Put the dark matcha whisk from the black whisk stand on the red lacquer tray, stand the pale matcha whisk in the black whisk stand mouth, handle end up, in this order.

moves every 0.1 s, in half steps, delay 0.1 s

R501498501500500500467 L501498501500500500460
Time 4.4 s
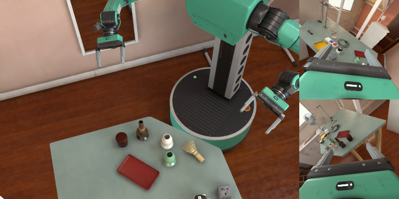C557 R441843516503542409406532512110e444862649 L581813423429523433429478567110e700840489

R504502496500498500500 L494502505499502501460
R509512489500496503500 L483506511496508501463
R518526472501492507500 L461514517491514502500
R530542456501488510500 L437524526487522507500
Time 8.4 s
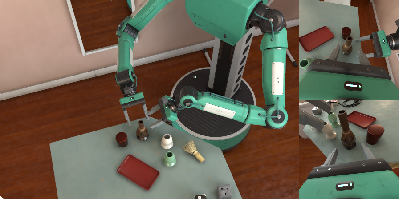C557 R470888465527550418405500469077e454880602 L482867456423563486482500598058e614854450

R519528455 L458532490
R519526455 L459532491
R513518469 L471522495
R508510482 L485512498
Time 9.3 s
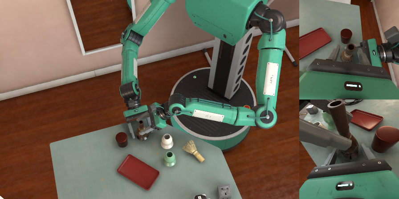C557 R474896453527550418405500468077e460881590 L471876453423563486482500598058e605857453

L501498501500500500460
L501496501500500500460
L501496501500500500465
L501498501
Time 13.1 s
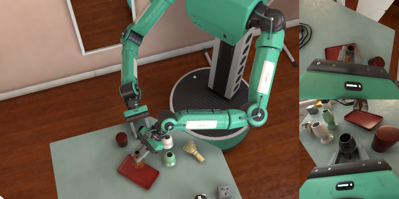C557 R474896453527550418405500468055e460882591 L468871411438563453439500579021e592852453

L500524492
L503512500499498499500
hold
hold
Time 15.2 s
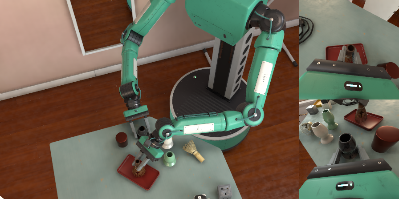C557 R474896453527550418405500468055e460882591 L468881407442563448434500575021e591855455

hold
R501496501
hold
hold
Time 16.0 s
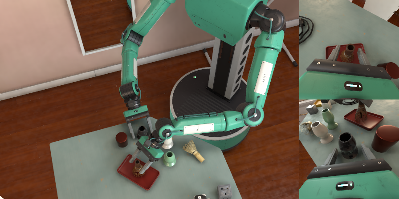C557 R474896453527550418405500468077e460882591 L468881407442563449434500575058e591855455

R493468525 L523474519503498503500
R486446540 L536454530507498502500
R481426553 L542446534514496503500
R474414557 L540454526524494505500
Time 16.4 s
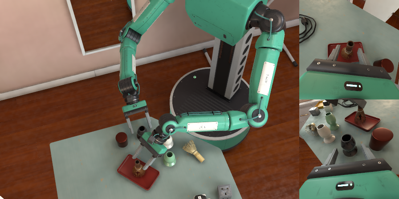C557 R473891457527550418405500469077e457880595 L472877410441563449433498574058e596855454

R471414557 L536466516529490505500
R465418557 L535472511534488504500
R459428562 L536476510535488503500
R450442570 L541482509537486502500
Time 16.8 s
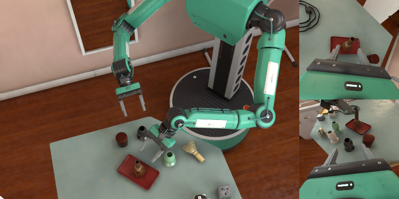C557 R466871471527550418405500469077e448874604 L481867415442571460429480567058e602853451

R446458577 L545488510535486500500
R446472580 L548494510534484499500
R455480569 L549500512534484496500
R468486548 L552502509534484493500
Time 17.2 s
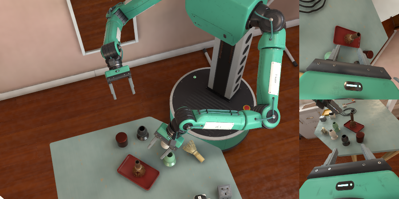C557 R454861488527550418405500469077e441867620 L491864417445579474422463551058e606853450

R481492526 L553500508534482493500
L553500508533480491500
R501498501 L555500509530480489500
L555498509527478488500
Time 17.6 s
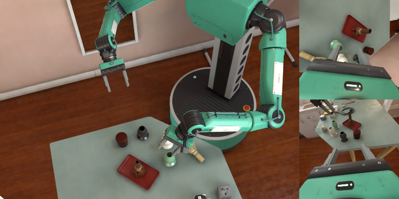C557 R449860495527550418405500468077e440864627 L502865419452587489414457528058e611853450

L555498512526478487500
L556498511526476487500
L555500509525474485500
R501498501 L553500508523474484500
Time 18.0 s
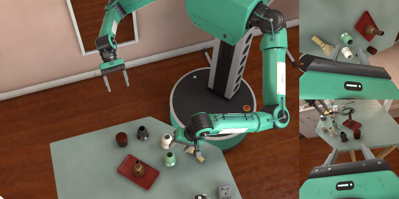C557 R449859495527550418405500468077e440864627 L514865421462592500408462504058e615852449

L552502506520472484500
L551508508519472482500
L548514508518470484500e524488494
L545520508515468484500e534476490
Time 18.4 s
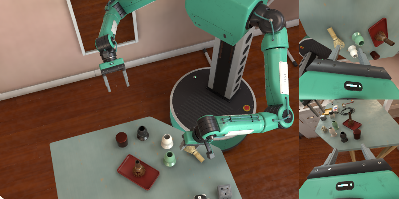C557 R449859495528550418405500468077e440864627 L526866422472596508406475478058e619852449

L542522507512468484500e531478493
L538524506511468485500e520492498
L531530507511468485500
L517536509509468486500
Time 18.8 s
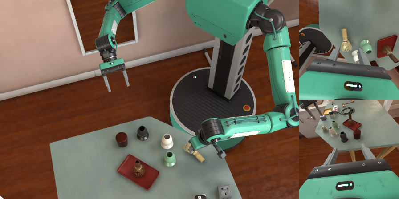C557 R449859495527550418405500468077e440864627 L534871423481597512411488456058e627848448

L507536507506472489500
L501528507503480492500
L498514504502488496500
L500504503
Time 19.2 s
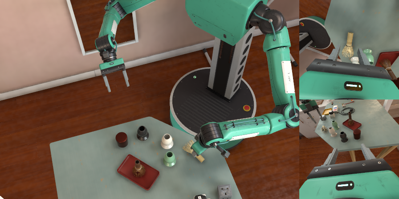C557 R449859495527550418405500468077e440864627 L537879425487598514424499436058e627851449

hold
L503498500
hold
L501500501
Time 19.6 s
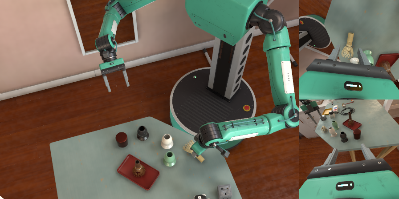C557 R449859495527550418405500468077e440864627 L537880425488598514425500434058e627852449

L500508503
L498522504
L497538506500498500500
L495548507
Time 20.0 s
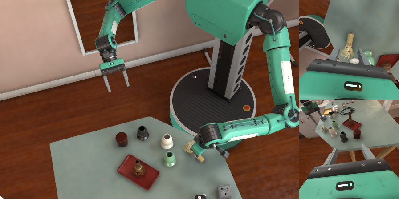C557 R449859495527550418405500468077e440864627 L537883425488598514425500434058e627853450

L495552507
L497548508
L498532507
L500516503
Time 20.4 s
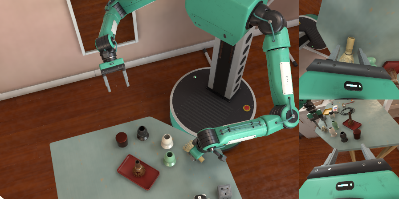C557 R449859495527550418405500468077e440864627 L536893426488598514425500433058e627857452

L500506503
hold
hold
hold
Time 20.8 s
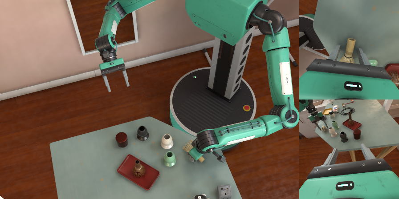C557 R449859495527550418405500468077e440864627 L535896426488598514425500433058e627858453

L503498500500500500460
L503498500500500500460
L501498501500500500460
L501498501499500501474
hold
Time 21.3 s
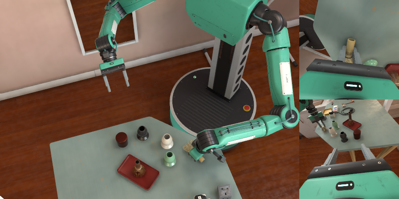C557 R449859495527550418405500468077e440864627 L535896426488598514425500433021e627858453

L501498501
L501490501
L500476500499500499500
L500458500493504498500
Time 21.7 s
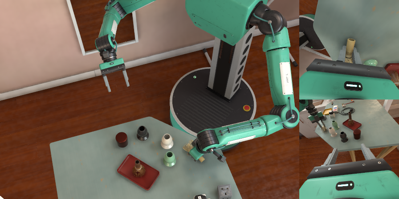C557 R449859495527550418405500468077e440864627 L535896426487598514425500433020e627858453

L501442499484510501500
L502432496476514500500
L502432493470516500500
L502436493467518500500
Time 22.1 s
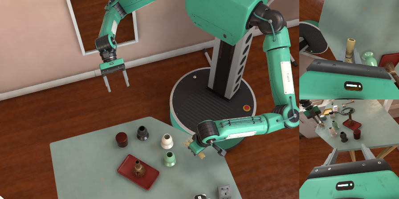C557 R449859495527550418405500468077e440864627 L535884426488599503421492439020e628853450

L500438494467520500500
L499436493467518503500
L499434493467518503500
L493442498467520500500
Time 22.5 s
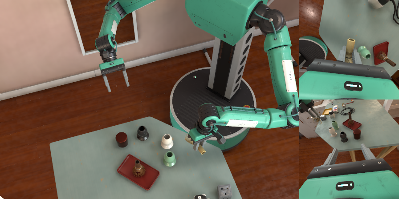C557 R449859495527550418405500468077e440864627 L535870424486597480414478454020e630847447

L479456506467520500500
L464472514467518500500
L452482519466518501500
L445486523466520501500
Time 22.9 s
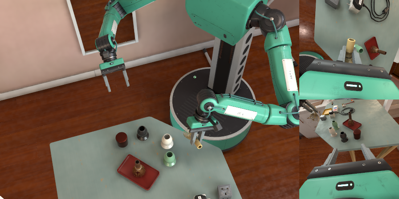C557 R449859495527550418405500468077e440864627 L531861424482590461409469472020e628843446

L444488525466520501500
L445488526469518502500
L445488526469518502500
L444486527466520501500
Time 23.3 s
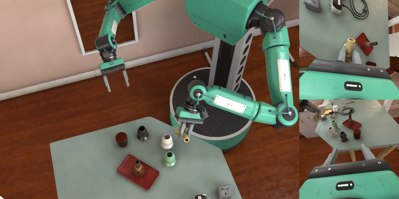C557 R449859495527550418405500468077e440864627 L518858430473576440407464497020e619843445

L444488527466520501500
L444488527466520501500
L444486527466520501500
L445486529467520503500
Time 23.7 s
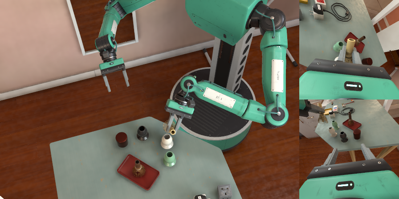C557 R449859495527550418405500468077e440864627 L505856435463558428408466520020e610843446

L446486528469518502500
L445486529467518500500
L445486529466520501500
L445486529466520501500
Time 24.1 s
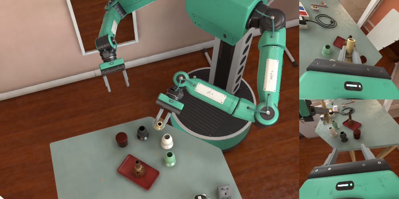C557 R449859495527550418405500468077e440864627 L492853441452539421413474541020e602843447

L445486532469520502500
L445488532469520502500
L449494528467518503500
L458508525469518502500
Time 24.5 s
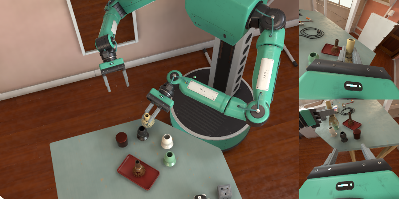C557 R449859495527550418405500468077e440864627 L479850448440518422420485558020e594842448

L475534517476516500500
L490550509482512501500
L498546504487508501500e504514504
L503532503493504501500
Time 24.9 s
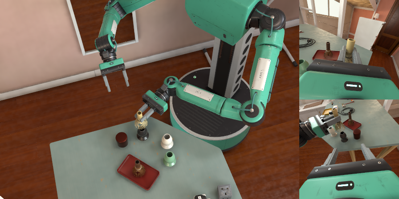C557 R449859495527550418405500468077e440864627 L471857452431503428427498569020e592845450

L503512500497502500500
hold
hold
hold
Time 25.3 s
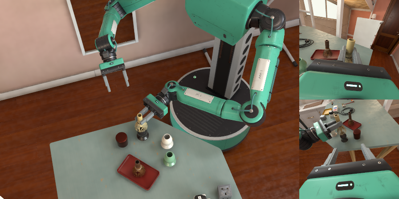C557 R449859495527550418405500468077e440864627 L471861452430501429429500570020e592846450

L504504499
L506514497499500501500
L507526499
L506534500
L503536500
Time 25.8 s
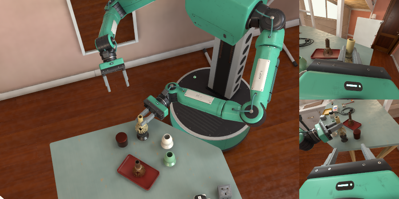C557 R449859495527550418405500468077e440864627 L472864452430500429429500570020e593848451

L503532500
L503528500
L503524500
L503514500
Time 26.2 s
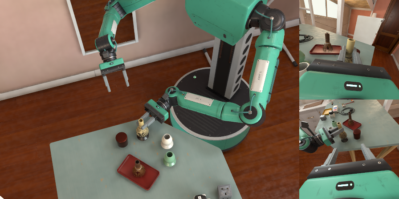C557 R449859495527550418405500468077e440864627 L472872451430500429429500570020e593852453

L503508500
hold
hold
hold
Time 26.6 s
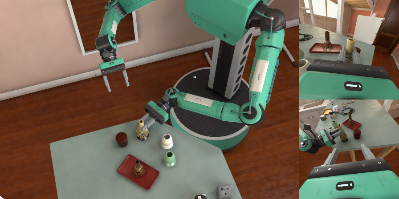C557 R449859495527550418405500468077e440864627 L472874451430499429429500570020e593853453

L503498500500500500500
hold
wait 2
L503498500500500500538
hold
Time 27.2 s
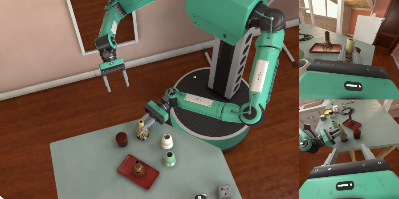C557 R449859495527550418405500468077e440864627 L472874451430499429429500570020e593853453

hold
hold
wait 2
L507498505
L516498515
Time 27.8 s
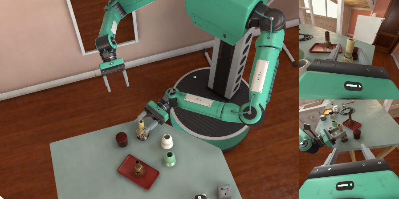C557 R449859495527550418405500468077e440864627 L472874451430500429429500570058e593853453

L530490530
L549476547
L558460558
L558446558e520490490
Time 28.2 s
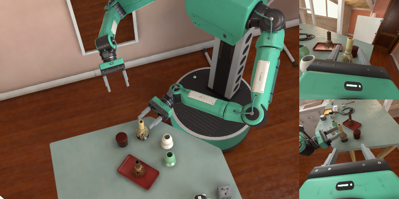C557 R449859495528550418405500468077e440864627 L478872458429500429429500571058e597854453

L549444547
L535456533
L520472519
L508486509
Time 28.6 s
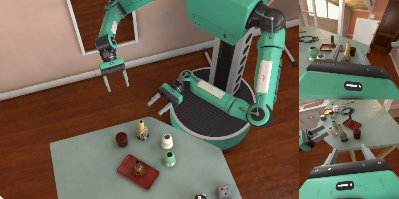C557 R449859495527550418405500468077e440864627 L488862467429500429429500571058e600852451

hold
hold
hold
hold
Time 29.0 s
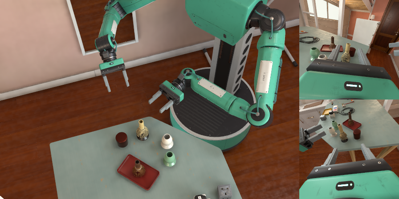C557 R449859495528550418405500468077e440864627 L490860469430500429429500570058e600852451

hold
hold
hold
hold
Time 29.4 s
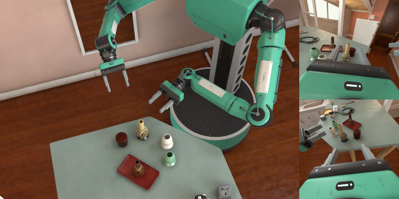C557 R449859495528550418405500468077e440864627 L490860469430500429429500570058e600852451

hold
hold
hold
hold
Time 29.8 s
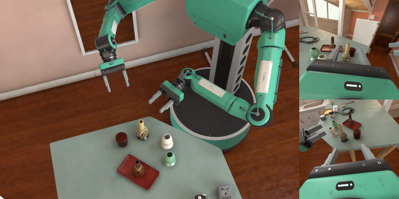C557 R449859495528550418405500468077e440864627 L490860469430500429429500570058e600852451

done
